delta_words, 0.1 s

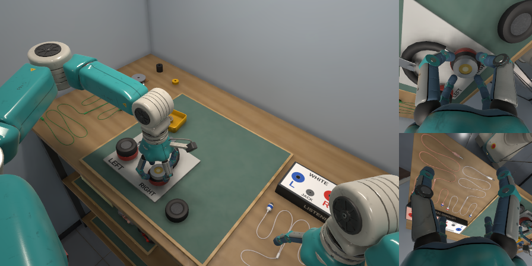R 206 481 162, 0 100 0, -57 0 82, 126, tips 0 -73 123, 72 0 123, 0 72 123, -72 0 123. L -84 599 466, 0 100 0, 60 0 -80, 54, tips 0 34 123, 33 0 124, 0 -33 123, -34 0 123. Base. Camera 1458, 3 70 71, 100 -5 0

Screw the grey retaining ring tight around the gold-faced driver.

R right 0 L down 1 ccw 2 close 1t500500500i500500500m500500500r500500500 B500500500
